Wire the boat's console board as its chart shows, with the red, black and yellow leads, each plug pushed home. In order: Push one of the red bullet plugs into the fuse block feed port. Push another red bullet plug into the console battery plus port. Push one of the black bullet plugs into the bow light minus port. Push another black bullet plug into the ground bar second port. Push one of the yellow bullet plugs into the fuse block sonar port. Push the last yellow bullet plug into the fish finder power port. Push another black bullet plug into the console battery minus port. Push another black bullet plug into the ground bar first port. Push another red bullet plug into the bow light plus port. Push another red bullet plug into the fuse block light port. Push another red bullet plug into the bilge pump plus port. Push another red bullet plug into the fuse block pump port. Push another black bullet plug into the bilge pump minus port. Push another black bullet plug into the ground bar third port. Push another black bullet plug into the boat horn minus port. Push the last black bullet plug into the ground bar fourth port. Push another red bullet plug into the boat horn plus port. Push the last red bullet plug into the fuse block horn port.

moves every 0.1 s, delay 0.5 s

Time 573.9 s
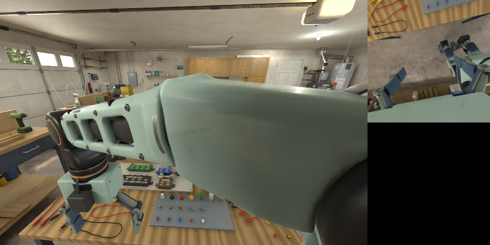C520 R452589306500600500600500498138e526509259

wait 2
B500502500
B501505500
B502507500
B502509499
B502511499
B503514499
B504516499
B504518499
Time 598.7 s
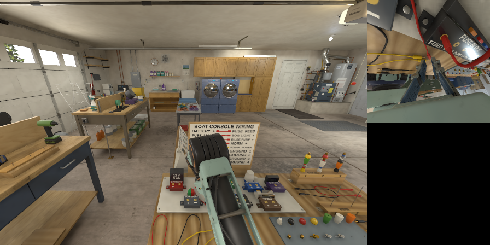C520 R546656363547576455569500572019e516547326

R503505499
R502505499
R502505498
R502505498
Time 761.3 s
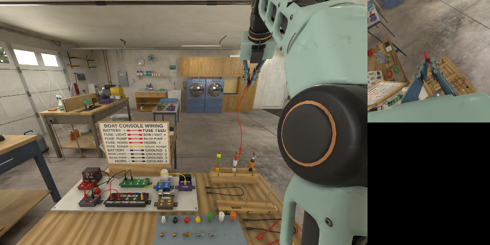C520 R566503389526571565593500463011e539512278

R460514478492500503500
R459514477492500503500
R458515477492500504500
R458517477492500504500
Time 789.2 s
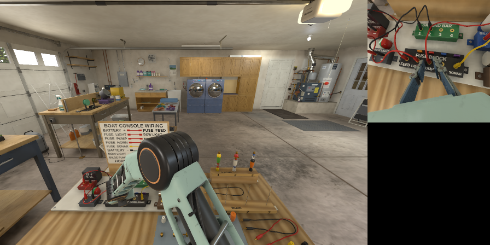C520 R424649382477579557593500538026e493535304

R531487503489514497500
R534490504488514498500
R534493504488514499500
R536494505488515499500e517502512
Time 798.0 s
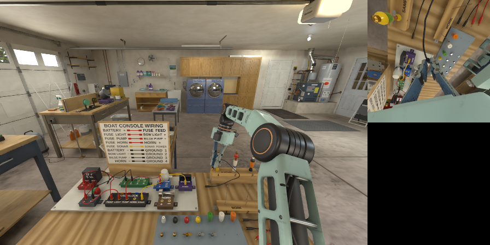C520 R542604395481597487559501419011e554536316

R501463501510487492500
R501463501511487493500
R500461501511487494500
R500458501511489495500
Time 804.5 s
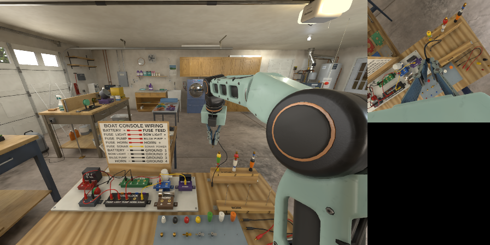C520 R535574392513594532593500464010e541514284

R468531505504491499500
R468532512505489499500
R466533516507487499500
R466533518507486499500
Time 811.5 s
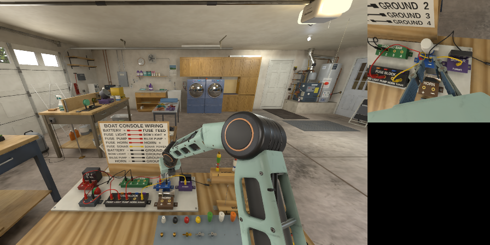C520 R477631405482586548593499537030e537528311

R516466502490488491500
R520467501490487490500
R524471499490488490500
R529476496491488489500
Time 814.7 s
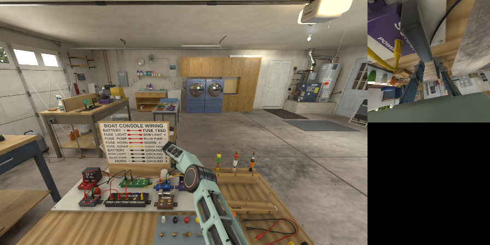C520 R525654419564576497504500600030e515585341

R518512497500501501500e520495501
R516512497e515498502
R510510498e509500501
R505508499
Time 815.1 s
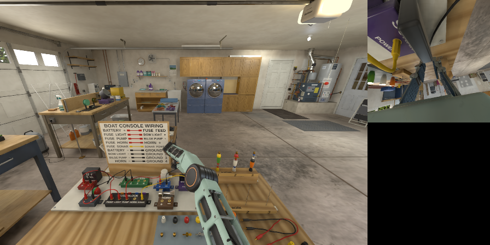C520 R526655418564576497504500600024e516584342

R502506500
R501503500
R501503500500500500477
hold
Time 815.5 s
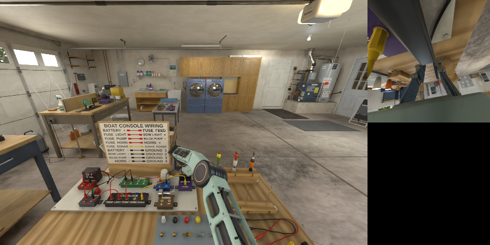C520 R534660417564577497505500600024e524581342

hold
hold
hold
hold
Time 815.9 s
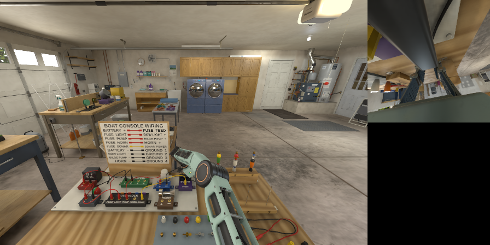C520 R535662417564577497505500600023e525582343

hold
hold
R500499499
R499494499
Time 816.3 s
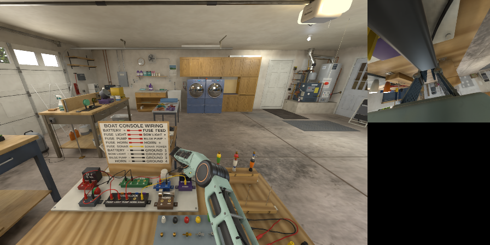C520 R536662417564577497505500600011e525582343

R499483499500502502500
R498473498501504504500
R498463495501507508500
R497456493501510510500
R496452492501512512500
R493452491502513513500
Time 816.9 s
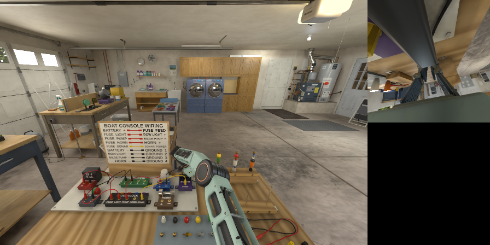C520 R535660416564577497505500600011e525581342

R490451490503513514500
R487451489504513514500e516476490
R484453490504513513500
R481454491505513513500
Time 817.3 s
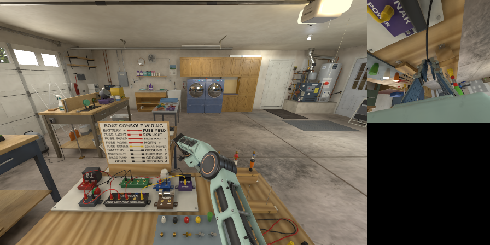C520 R534643414553585492517499599011e529571340

R476457492506513513500
R472458493506513513500
R470462496507513512500
R466464499508513512500
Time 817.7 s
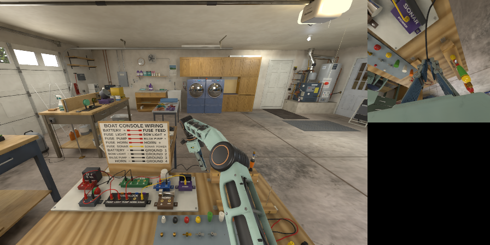C520 R529622410532594489536499593011e535560336

R462467502508513512500
R458471505509513511500
R454476508510513511500
R452479509510513510500e494491493
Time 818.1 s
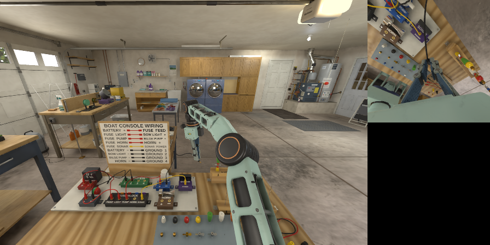C520 R518602407511599493554500584011e538550330

R450485510511512510500
R450491511511512509500
R449496509512513509500
R449502507512512508500
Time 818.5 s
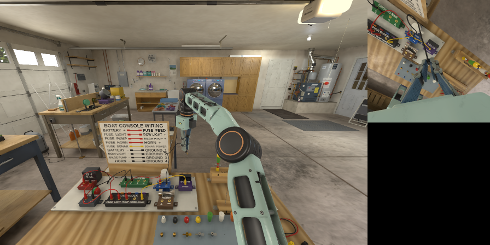C520 R501589408494600506570500572011e536543325

R451508505513512508500
R451513504514513507500
R454519502514513506500
R458524500513512506500e481493489
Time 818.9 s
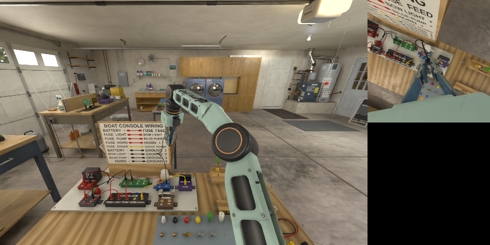C520 R479583413484596524582500557011e532539322

R462530500513512505500e477496490
R465536500513512504500e469500492
R468540500512511503500e465504494
R473544499511509502500e464510497
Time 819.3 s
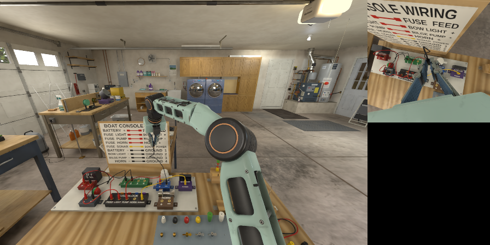C520 R456587415481587546592500539011e527533316

R480547499508506500500
R485550500505504500500
R489550500
R492548500
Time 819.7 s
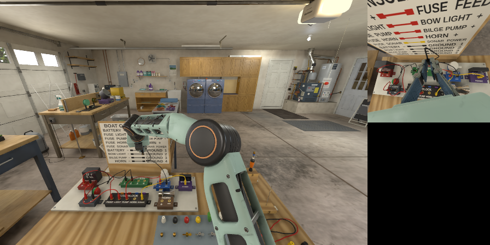C520 R440600415486575564598501521011e516532312

R496542500501500500500
R498536500
R499527499
R500519499
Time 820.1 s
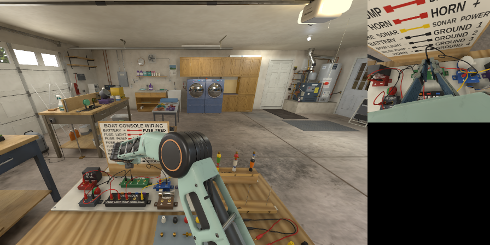C520 R430621415491568573599500513011e501538313

R500513499
R500507500
R501503501
hold
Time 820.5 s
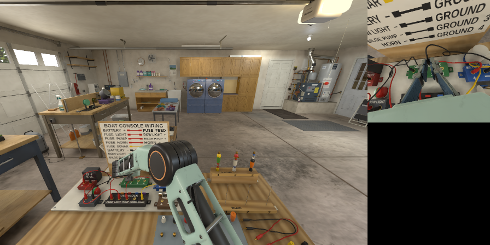C520 R428639415491567573599500512011e494546316

hold
hold
hold
R500502499
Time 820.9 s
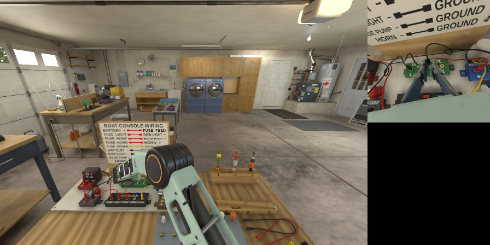C520 R428643415491567573599500512011e492548316

R500504499
R500506499
R500507499e500503503
R500506499e500503503
R501505500e499503501
R500504500e499502501
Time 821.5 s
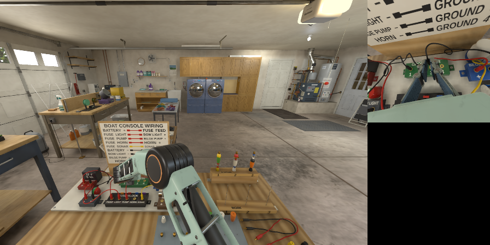C520 R428644415491567573599500512011e492549317

R500503500
R500503501
hold
hold
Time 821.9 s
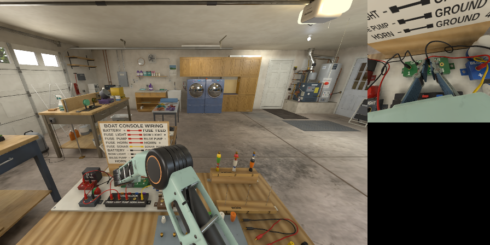C520 R428647414491567573599500512011e491550317

R500504500
R500507500
R500510500
R500513500
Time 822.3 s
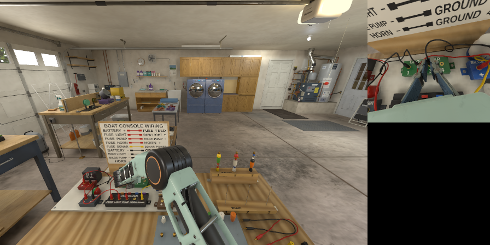C520 R428648415491567573599500512011e491551318

R500514499
R500517499
R500518499
hold
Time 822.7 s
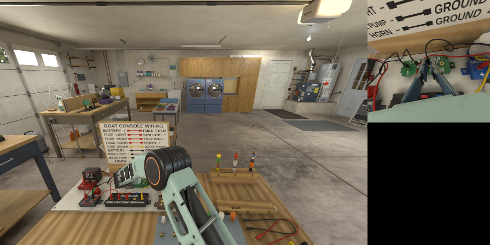C520 R428649415491567574599500512011e490551318

R501510499
R501506500
R501502500
R500500500
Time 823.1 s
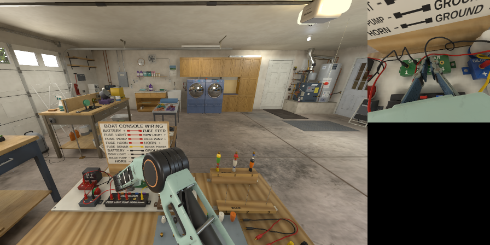C519 R428651415490565575599500512011e489553318

R500499500
R500499500500500500500
hold
hold
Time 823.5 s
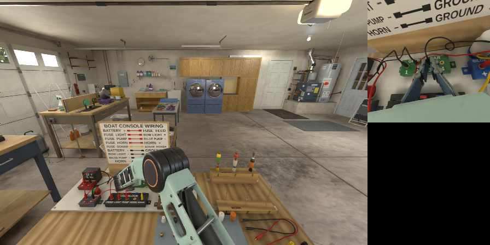C520 R428651415491566574599500512011e489552318

hold
hold
R500499500500500500515
hold
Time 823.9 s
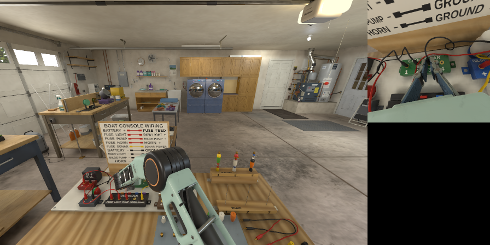C520 R428651414491567574599500512011e490552318

hold
R500501500
R500499499
R501495497
R501487495500501500500
R503478492498502500500
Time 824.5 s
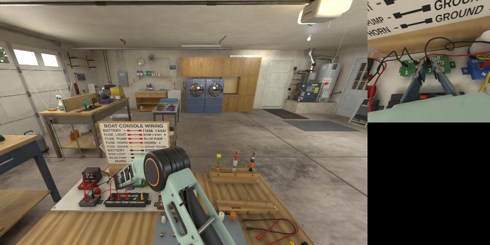C520 R428651414491567574599500512024e490552318

R506469490496505499504
R511461490493508499500
R516459490490510500500
R524459489489513500500
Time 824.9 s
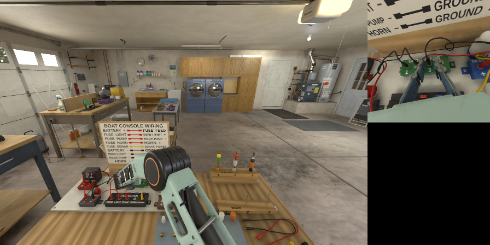C520 R429650414491567574599500512026e490551317

R530461488487514500500e521487499
R535466486486514501500e523488500
R541471487487515502500e523487498
R543475485487514502500
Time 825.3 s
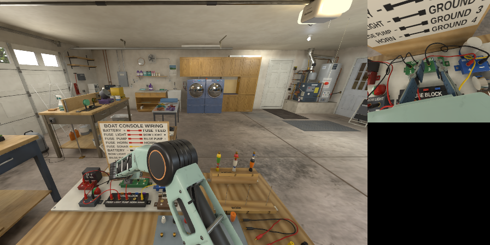C520 R431636410496571570600500505030e495543314

R545479485487514502500
R548481485487515503500
R549484485487515504500
R550487485488515505500
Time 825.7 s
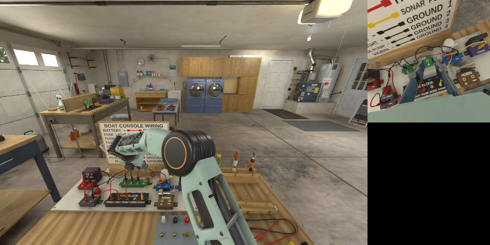C520 R444619404507583555599501486030e504536313

R551490484488515506500
R551492484488515506500
R551494485488515506500e529493494
R551495485489514507500e529494494
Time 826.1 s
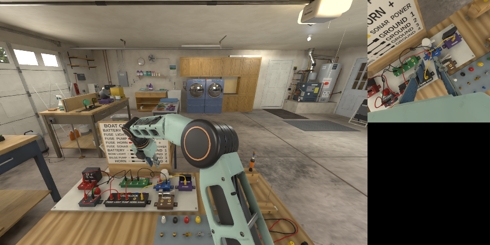C520 R463609397513592536594501465030e515530310

R551497484489514508500
R550498484490515508500
R550500485490515509500
R551502485491514510500
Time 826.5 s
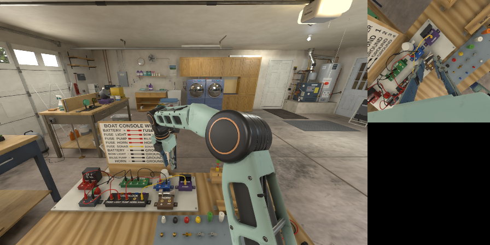C520 R485605390510598517584501445030e527525306

R551504485491514510500
R548505485492514510500
R548507485493514510500
R549508485494514511500e528504494
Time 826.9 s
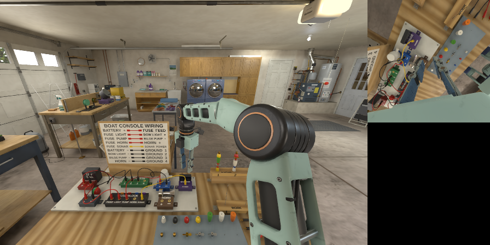C520 R507603383499600501570501428030e539522301

R549511486494514511500e531507496
R548513487494513511500
R547515487495514512500
R546518487496514512500
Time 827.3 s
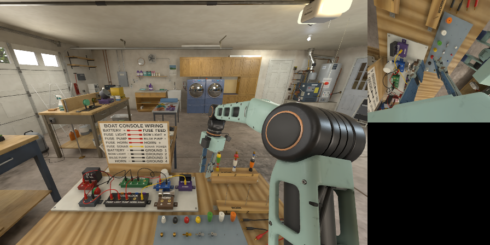C520 R529604376482598490553501415030e550521297

R544521487497514512500
R544524488498514512500
R542527488498514512500
R538531489499514513500
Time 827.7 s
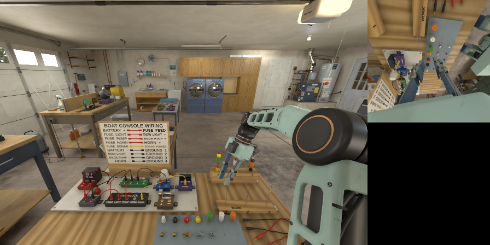C520 R550609370463592487534500406030e562523294

R533536491500514512500
R528540493500514512500e538530494
R522542495501513511500
R516543497502511510500
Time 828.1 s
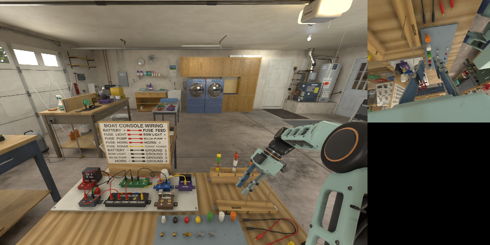C520 R571618364444583493512500401030e576529293

R509538498502509507500
R505531498501506504500
R502522499500503502500
R501513500
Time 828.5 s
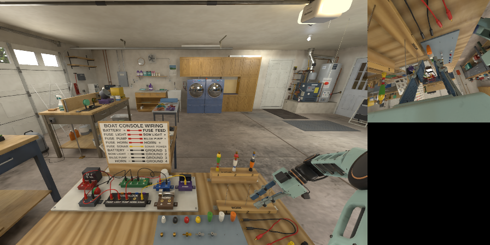C520 R586633360429570506491500400030e593541292

R500506500
hold
hold
hold
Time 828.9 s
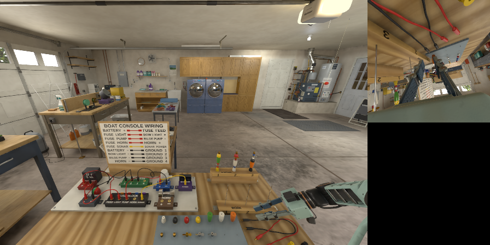C520 R591650359422560518477500403030e604554290

R496503501500500500494
R493506501
R488509502500500499500
R484512504500500498500
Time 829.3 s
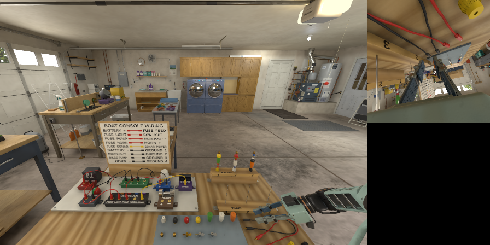C520 R591654359422560519476500403030e605556291

R484514504
R487513503
R492511501
R495508501
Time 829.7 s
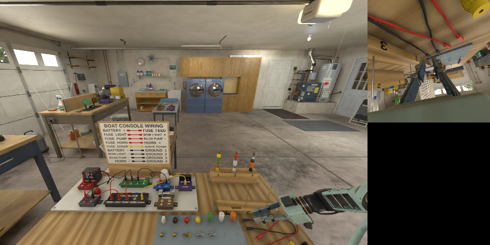C520 R589656359422560519476500403024e605556291

R498505501
R499505501
R499505501500500499490
R499505501500500499490
